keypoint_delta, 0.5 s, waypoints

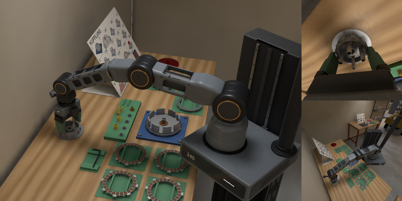R -294 1049 1356, 1 100 0, 59 0 81, 80. Base. Camera 1088, 2 56 83, 100 -4 0

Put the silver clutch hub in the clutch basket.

R500500500522501531478501468 B500500499
